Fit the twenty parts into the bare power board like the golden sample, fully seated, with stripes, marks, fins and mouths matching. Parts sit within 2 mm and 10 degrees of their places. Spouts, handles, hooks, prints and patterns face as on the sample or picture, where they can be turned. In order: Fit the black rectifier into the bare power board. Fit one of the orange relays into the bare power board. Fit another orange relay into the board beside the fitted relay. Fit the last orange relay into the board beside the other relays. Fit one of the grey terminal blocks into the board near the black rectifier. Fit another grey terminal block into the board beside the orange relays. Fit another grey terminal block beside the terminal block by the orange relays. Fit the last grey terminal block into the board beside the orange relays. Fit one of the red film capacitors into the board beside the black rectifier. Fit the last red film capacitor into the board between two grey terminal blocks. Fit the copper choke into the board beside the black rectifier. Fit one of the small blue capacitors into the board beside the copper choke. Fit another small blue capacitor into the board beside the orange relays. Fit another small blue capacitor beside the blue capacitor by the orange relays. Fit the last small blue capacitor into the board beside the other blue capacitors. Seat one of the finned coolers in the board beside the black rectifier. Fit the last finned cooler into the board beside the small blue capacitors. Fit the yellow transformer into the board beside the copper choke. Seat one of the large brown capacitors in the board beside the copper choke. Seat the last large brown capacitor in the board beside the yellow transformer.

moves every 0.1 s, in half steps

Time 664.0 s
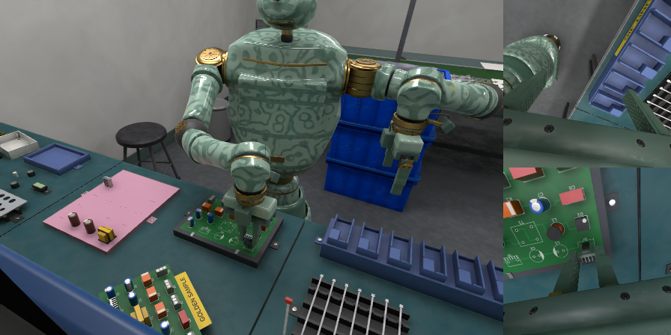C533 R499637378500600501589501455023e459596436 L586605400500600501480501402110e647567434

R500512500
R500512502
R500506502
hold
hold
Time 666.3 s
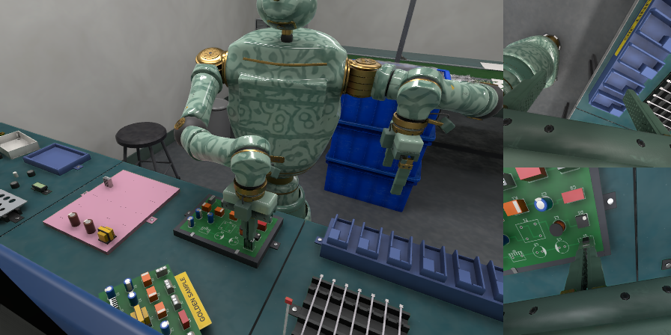C533 R499633378500600500589500455004e459594435 L586605400500600501480501402110e647567434

R500510502
R500516500
R500518500
R500520502
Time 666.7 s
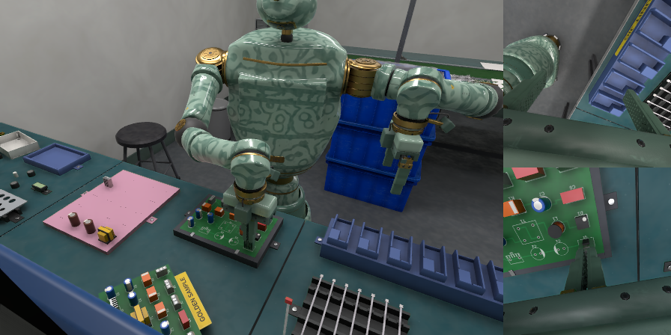C533 R499635378500600500589500455004e459595436 L586605401500600500480500402110e647567434

R500528502
R500532502
hold
hold
R500536502
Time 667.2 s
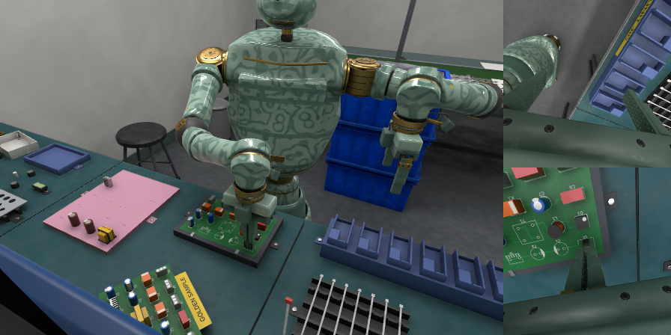C533 R499635378500600500589500455004e460595436 L586605401500600500480500402110e647567434

R500540502
hold
hold
R500522502
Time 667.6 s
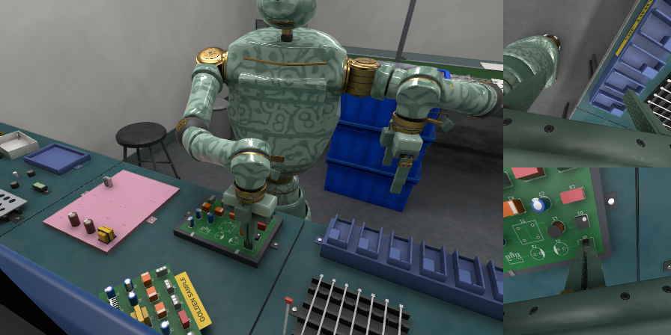C533 R499635378500600499589500455004e460595436 L586605401500600500480500402110e647567434

R498504502
R493494505
R485486510
R467482522
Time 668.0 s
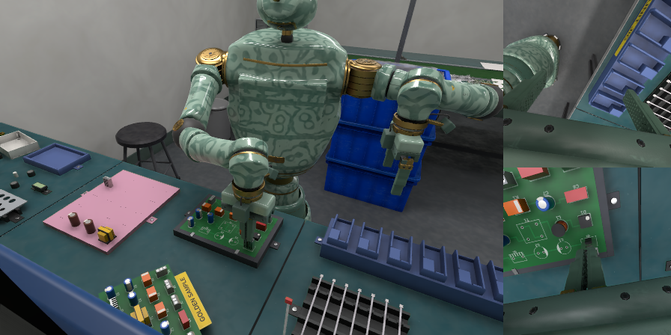C533 R497634379500600500589501455004e457595436 L586605400500600501480501402110e647567434

R445484531
R424492542
R411496551502500500532e408514538
R406498554
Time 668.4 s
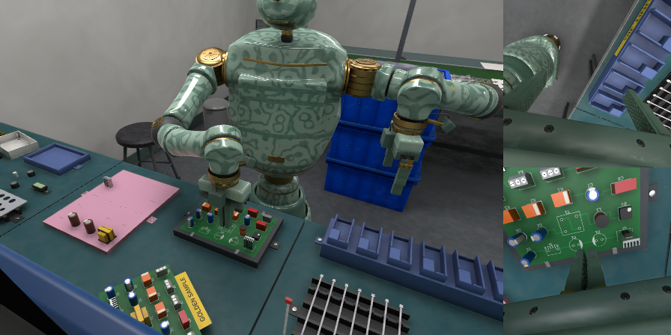C533 R482632387500600500589500455009e440597442 L586605400500600501480501402110e647567434

R406500554
R406502554
R406500554
R404498556e425504567
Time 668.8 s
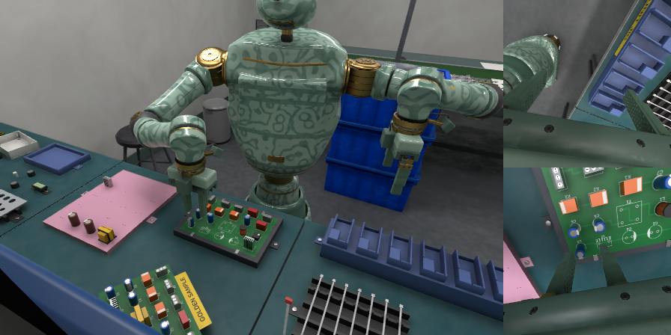C533 R464632398500600500589500455036e420597454 L586605400500600501480501402110e647567434

R404498556
R406500554
R406500554
R406500554
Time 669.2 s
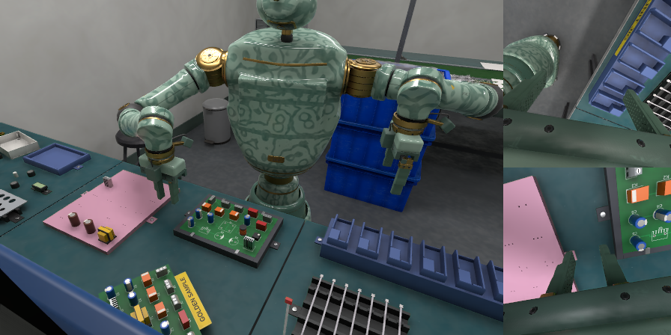C533 R441632411500600500589500455036e406597470 L586605400500600501480501402110e647567434

R406498554
R406500554500500500500e463494582
R406502554e469494583
R406504554e471486581
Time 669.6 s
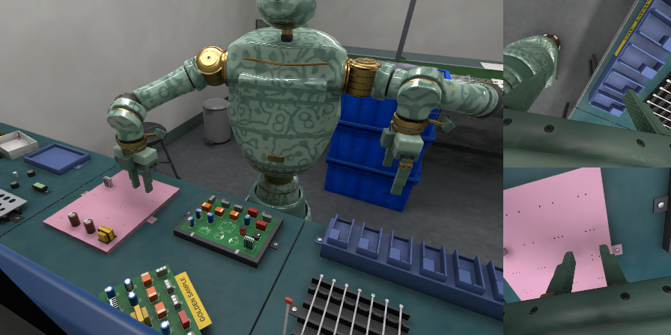C533 R421631423500600500590500455036e397595489 L586605400500600500480500402110e647567434

R406504554e476480577
R408506554
R410508555
R415510551
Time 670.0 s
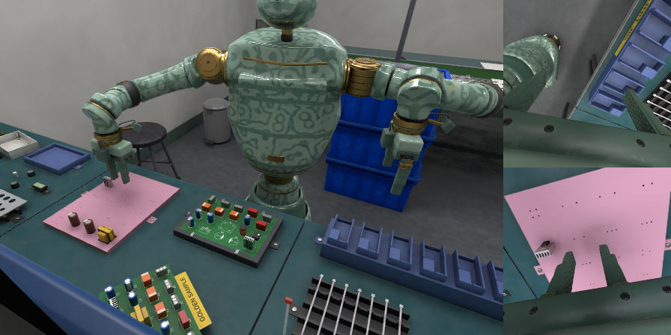C533 R400633435500600500590500456036e393590506 L586605400500600501480501402110e647567434

R426508543
R447506531
R469504520
R487500508
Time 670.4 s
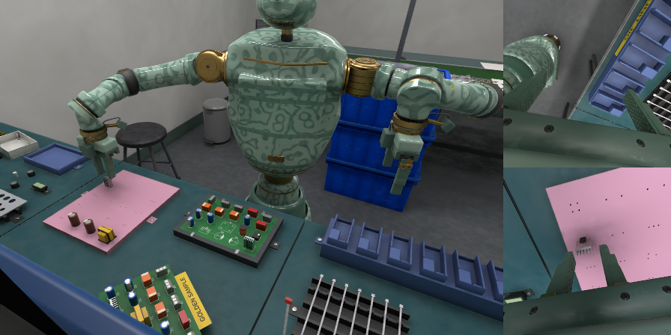C533 R388634442499600500590500456036e391583514 L586605400500600501480501402110e647567434

R496500501
hold
hold
R502510502
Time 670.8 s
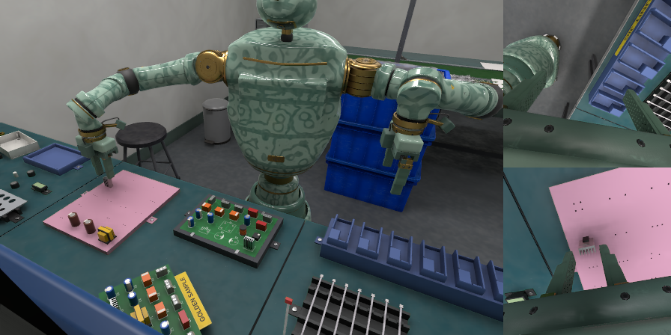C533 R388634442499600500590501456036e391583514 L586605400500600501480501402110e647567434

R501522504502500500500
R502526502
R500522500
R500514500
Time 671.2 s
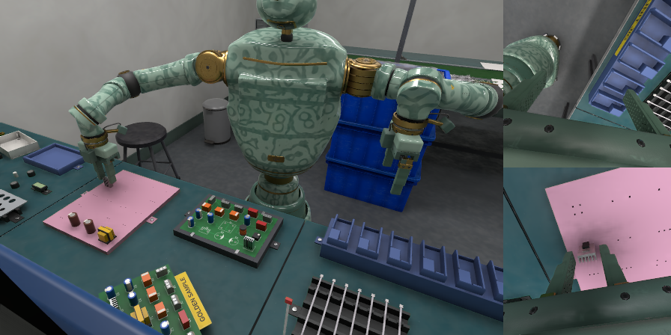C533 R388639443499600501590501456036e392586514 L586605400500600501480501402110e647567434

R500506500500500500482
hold
hold
hold
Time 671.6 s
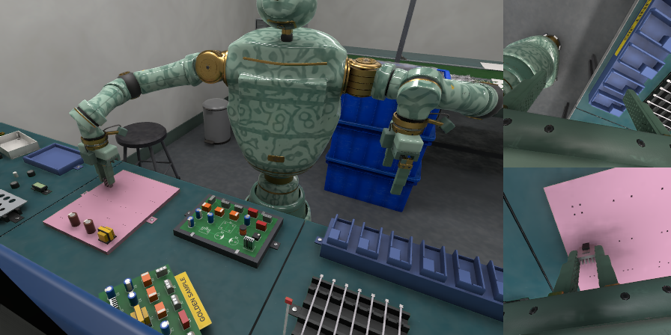C533 R388640443499600501590501456023e392586514 L586605400500600501480501402110e647567434

R502496500
R502484502500500500494
R502470500500502500500
R507454495498508500500
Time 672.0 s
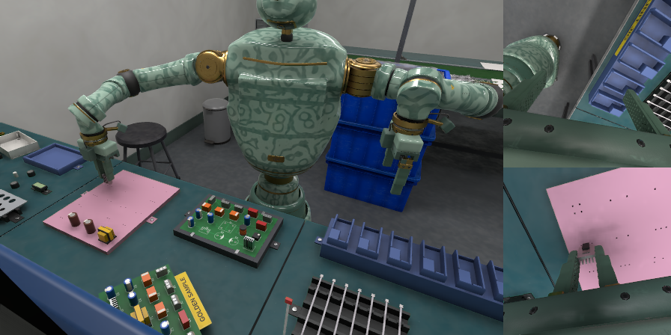C533 R388636442499600501589501455023e391584514 L586605400500600501480501402110e647567434

R517446490500518500500
R535450480500538500500
R550460470500554500500
R561478464500566500500
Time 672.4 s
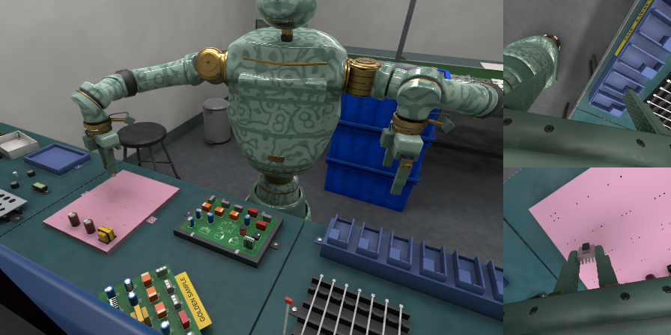C533 R397626437499600501570501428023e391583509 L586605400500600501480501402110e647567434

R568492459500574500500
R570498459500578498500
R570498459500578498500
R570500459498578500500
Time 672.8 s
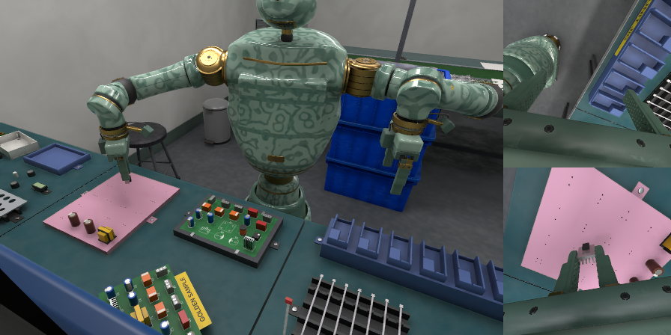C533 R412626428500600501519501402023e393586497 L586605400500600501480501402110e647567434

R570500459498578500500e516512440
R572498459500578500500e519510436
R572498459500578500500
R572498459500580500500
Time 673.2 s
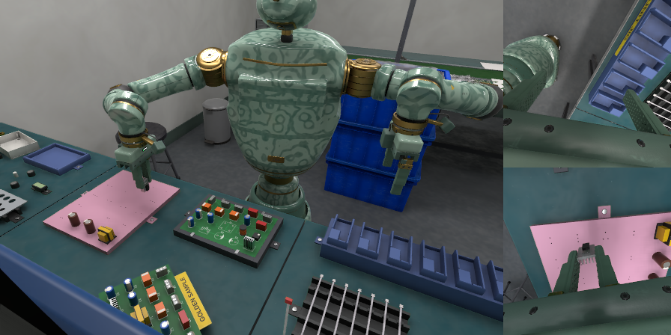C533 R428626419499600501460501408023e397588483 L586605400500600501480501402110e647567434

R570500459498578500500
R570500459498578500500
R570498461500578498500
R570498459500578498500e536490440
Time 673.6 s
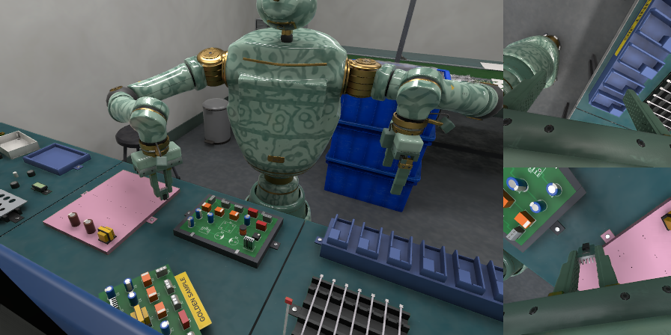C533 R443626409500600501416501446023e403585469 L586605400500600501480501402110e647567434

R570500459498578500500e540492443
R572500461498578500500e542488443
R572500461500578500500e544484445
R570506461500576500500e547488448
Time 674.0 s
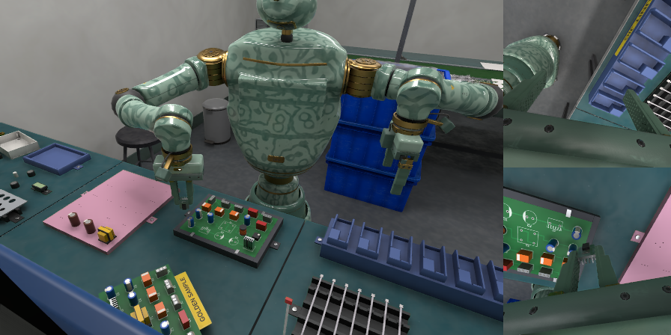C533 R458627400500600502400500503023e412582455 L586605400500600501480501402110e647567434

R566514462498572500500
R555524469498560500500
R541528477498546498500
R522524487498528498500
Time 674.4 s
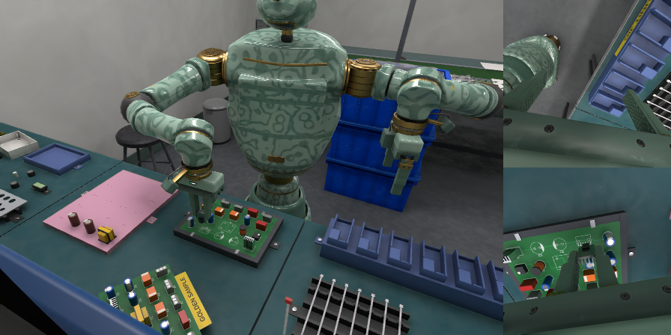C533 R469632393500600501410500543023e422581447 L586605400500600501480501402110e647567434

R509518495
R504510501500502500500
R500504502
hold
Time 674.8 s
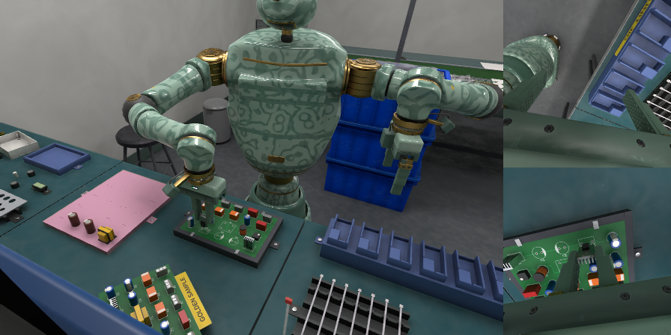C533 R470634393500600501411500545023e423583446 L586605400500600501480501402110e647567434

hold
R500508502498500500500
R500516502
R500516500
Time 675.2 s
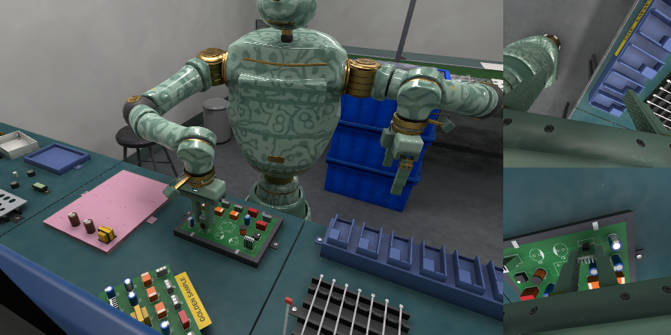C533 R470636393500600500411500545023e423584447 L586605400500600501480501402110e647567434

R500512500
R502510502
R500510502
R500506500
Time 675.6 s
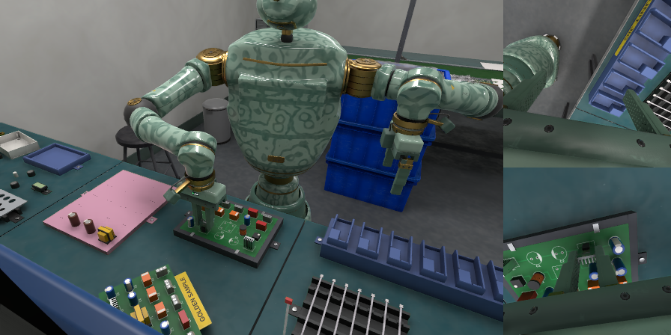C533 R470639393500600500411500545023e423586447 L586605400500600501480501402110e647567434

R500502500
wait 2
R500502502500500500510
R500502502500500500507
hold
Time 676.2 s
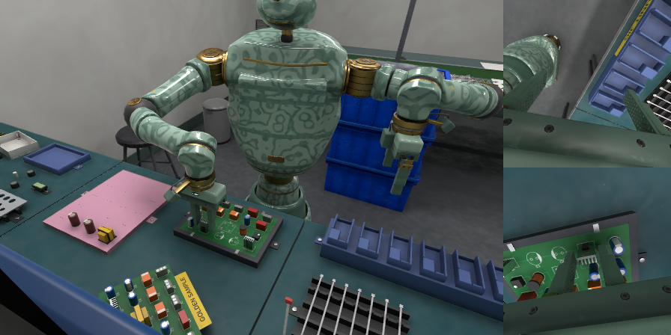C533 R470639393500600500411500545030e423586447 L586605400500600501480501402110e647567434

hold
R500492500
R500482500
R500472500
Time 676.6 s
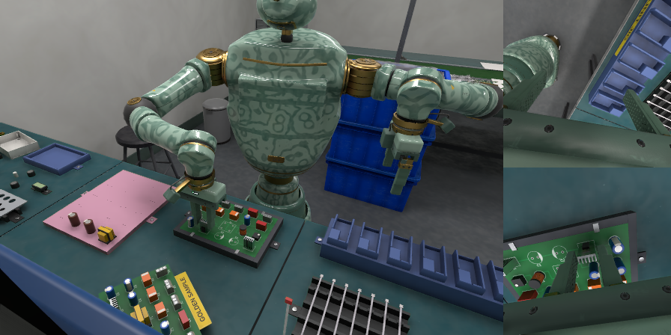C533 R470638393500600500411500545030e423585447 L586605400500600501480501402110e647567434

R498468502
R490472501
R474484499
R450494495500500500518
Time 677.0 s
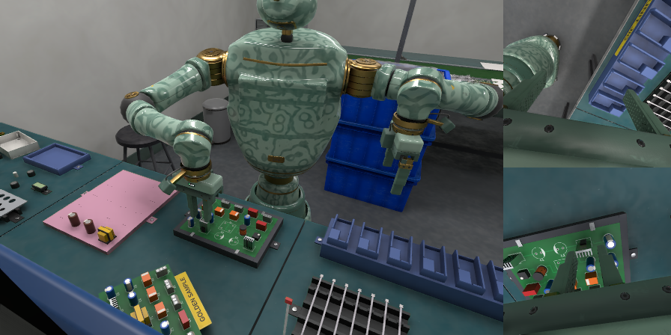C533 R467632393500600500411500545030e421581448 L586605400500600501480501402110e647567434

R424498492
R409500490e468508530
R401500489e470508530
R398502491e472504529
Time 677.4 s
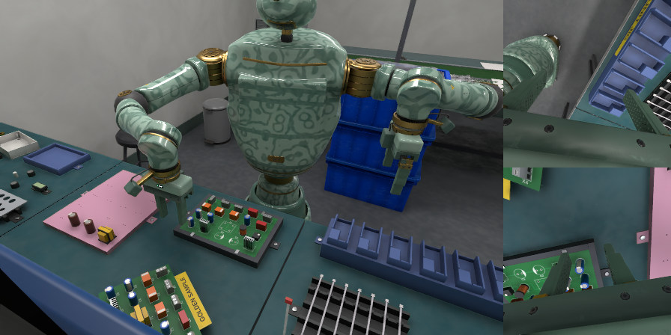C533 R448632391501600500411500545048e414582454 L586605400500600501480501402110e647567434

R396504490
R397504488
R397506488
R403506489500500500500
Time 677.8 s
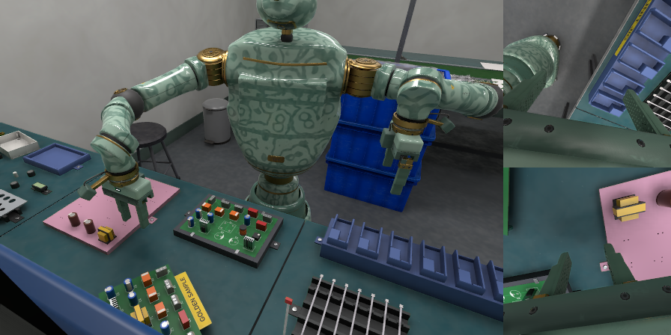C533 R425633388501600500411500545048e410583458 L586605400500600501480501402110e647567434

R411508490
R430506493
R454504496500500502500
R476502497
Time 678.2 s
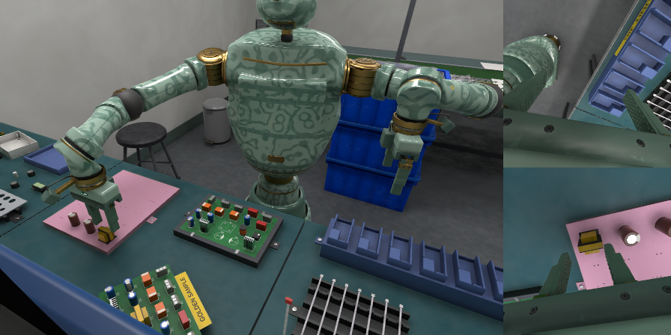C533 R409635387501600501411501545048e410583459 L586605400500600501480501402110e647567434

R492500499
hold
hold
R500512500
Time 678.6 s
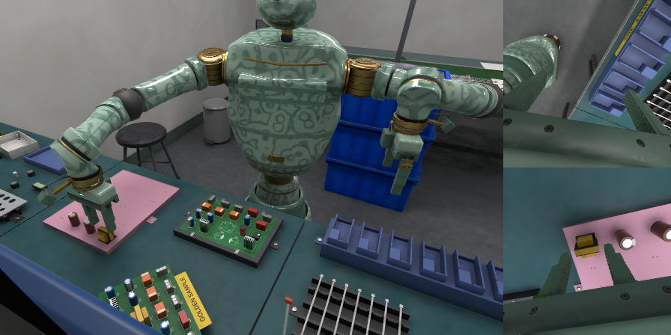C533 R408635387500600500411500545048e410583459 L586605400500600501480501402110e647567434

R500524500500500502500
R502528500
R500524502
R500516502
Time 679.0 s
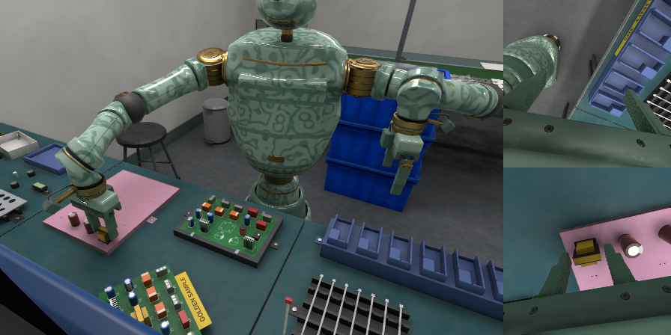C533 R408641387500600501411499545048e410585459 L586605400500600501480501402110e647567434

R500506500
hold
hold
R500500502500500500482
hold
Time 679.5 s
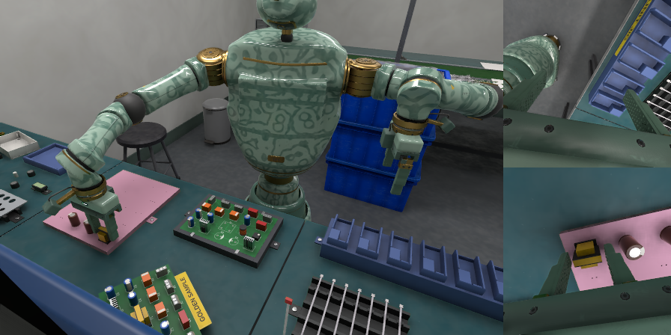C533 R408641387500600500411499545048e411586458 L586605400500600501480501402110e647567434

hold
R500498500
R500496500
R500484500500500500494
R504470503
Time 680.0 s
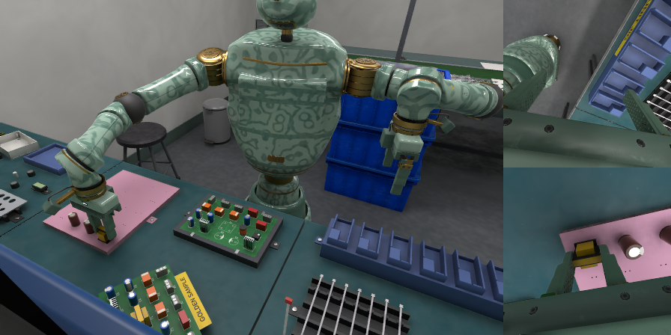C533 R408640387500600501411500545035e411585458 L586605400500600501480501402110e647567434

R512454504
R526444505
R550446507
R573460510
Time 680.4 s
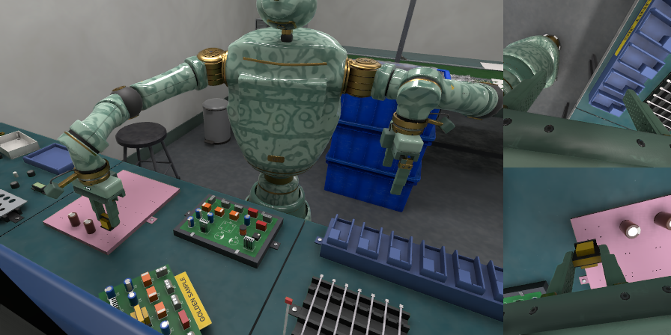C533 R414630388499600500411499545035e409581459 L586605400500600501480501402110e647567434

R591478514
R601492515
R605498514
R607500514
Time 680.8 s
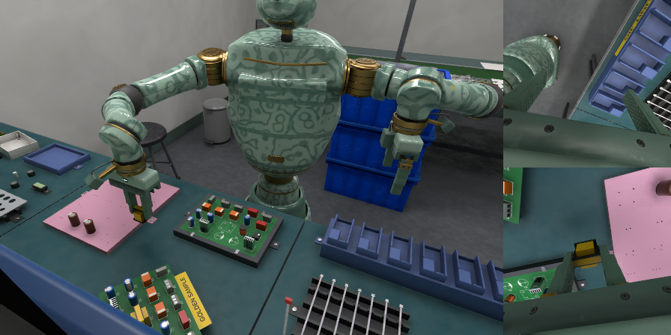C533 R435627390499600500411499545035e411579457 L586605400500600501480501402110e647567434

R607500516
R605498516
R605498516500500498500
R603502514e539504467
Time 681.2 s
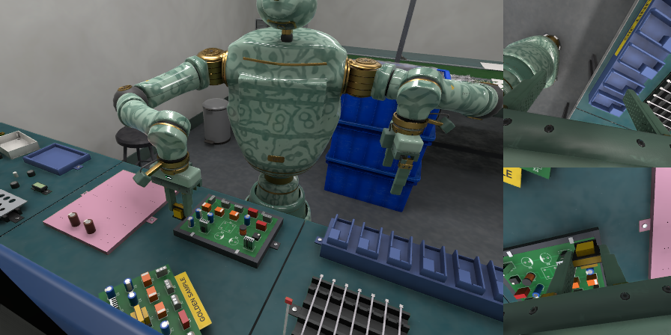C533 R456627393499600501411499545035e417578450 L586605400500600501480501402110e647567434

R601508513e545510466
R597514515
R579522513
R559528510
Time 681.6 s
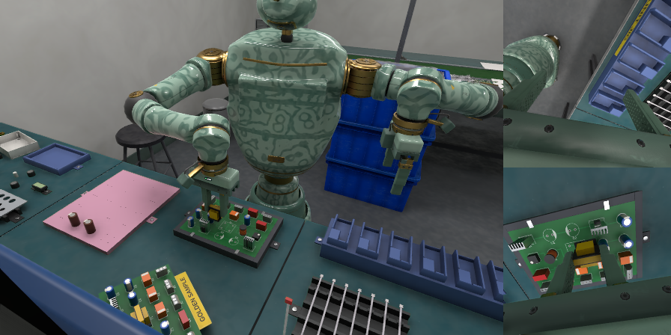C533 R479630396500600501411499545035e427580443 L586605400500600501480501402110e647567434

R536524505
R514518502
R504510503
R500502502
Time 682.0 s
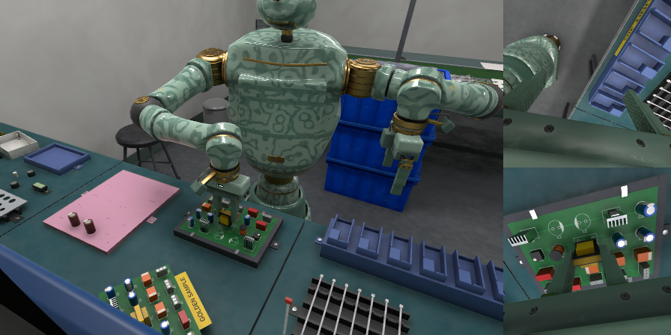C533 R484635396500600501411500545035e430583442 L586605400500600501480501402110e647567434

hold
hold
R500508500
R500516500
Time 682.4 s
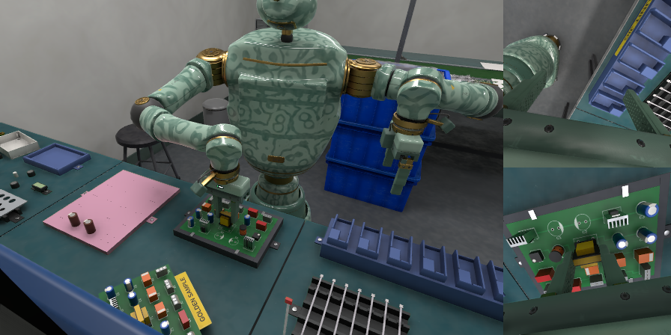C533 R484636396500600501411500545035e430583442 L586605400500600501480501402110e647567434

R500516500
R500510500498502500500
R500510502
R500510502500500500500
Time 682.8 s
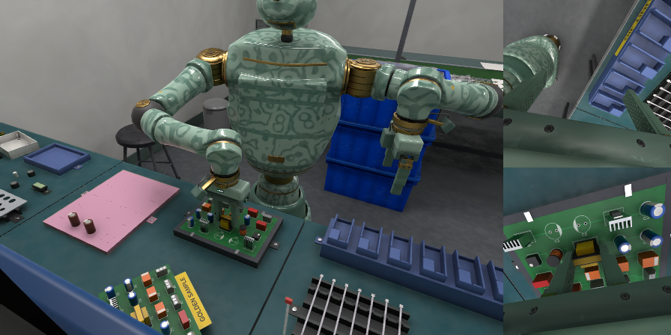C533 R484639396500600500411500546035e430585443 L586605400500600501480501402110e647567434

R500508500
hold
hold
hold
R500504500500500500510
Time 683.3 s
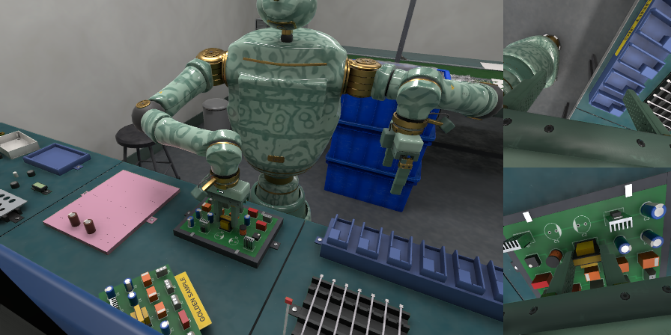C533 R484639396500600500411500545040e430586443 L586605400500600501480501402110e647567434

R500504500500500500506
hold
hold
R500492502
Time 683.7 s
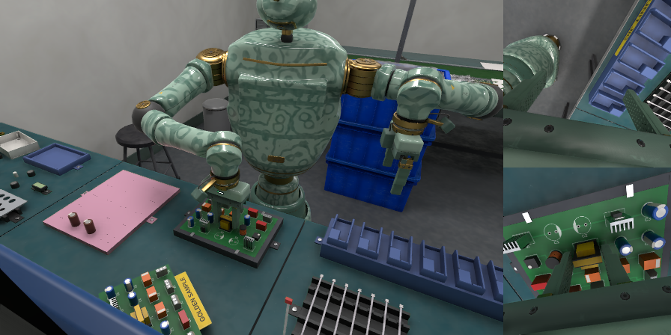C533 R484640396500600500411500545041e430586443 L586605400500600501480501402110e647567434

R500482502
R500472502
R498466500
R488470500
